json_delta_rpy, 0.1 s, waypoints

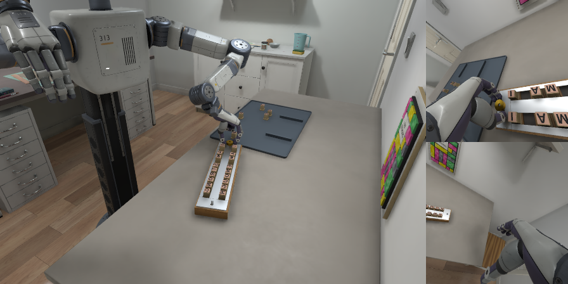R 469 -328 1261, 0 0 -100, 100 0 0, 96, tips 15 -12 123, 21 106 124, 4 106 125, -13 107 122, -28 104 102. L 476 217 912, 1 -1 -100, -53 -85 0, 28, tips 16 -25 124, 24 -68 125, 7 -70 125, -10 -40 58, -22 -40 53. Base. Camera 1046 -487 1434, -59 63 -50, 73 69 1

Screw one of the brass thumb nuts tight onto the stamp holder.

{"right": {"position": {"x": -0.3, "y": 0.7, "z": 0.2}}, "left": {"position": {"x": -0.2, "y": -0.2, "z": 0.6}, "rotation": {"roll": 0.5, "pitch": 0.4, "yaw": 17.9}, "grip": 0.19, "thumb": {"thumb_x": -1.0, "thumb_y": -5.0, "thumb_z": 0.0}, "index": {"index_x": 0.0, "index_y": 5.1, "index_z": 0.0}, "middle": {"middle_x": -1.0, "middle_y": 5.0, "middle_z": 0.0}, "ring": {"ring_x": 0.0, "ring_y": 0.0, "ring_z": 7.9}, "little": {"little_x": 1.0, "little_y": 1.0, "little_z": 6.9}}, "base": {"forward": -0.1, "left": 0.3, "turn_left": 0.0}}
